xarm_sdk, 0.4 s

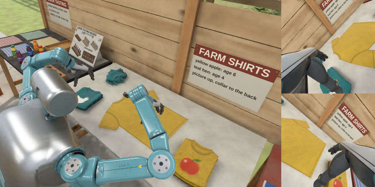R 533 -192 244, 0 0 -100, 100 0 0, 96, tips 15 -12 123, 21 106 124, 4 106 125. L 419 273 259, 0 0 -100, -100 0 0, 96, tips 15 12 123, 21 -106 124, 4 -106 125. Base. Camera 8 -656 906, 55 58 -60, 74 -67 4
right.set_servo_cartesian([533.4, -192.0, 243.7, -179.9, 0.1, 90.0])
right.set_gripper_position(850)
right.move_thumb(15.0, -12.0, 123.1)
right.move_index(21.2, 105.6, 124.3)
right.move_middle(4.0, 106.3, 125.3)
left.set_servo_cartesian([419.5, 272.7, 258.6, -180.0, 0.0, -90.0])
left.set_gripper_position(850)
left.move_thumb(15.2, 12.0, 123.1)
left.move_index(21.2, -105.7, 124.2)
left.move_middle(4.1, -106.2, 125.3)
base.move(0.0, 0.0, 0.0)

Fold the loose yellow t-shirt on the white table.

right.set_servo_cartesian([533.6, -191.9, 243.6, -179.9, 0.0, 90.0])
left.set_servo_cartesian([419.8, 272.8, 258.5, -180.0, 0.0, -90.0])
base.move(-20.1, -92.4, 4.9)
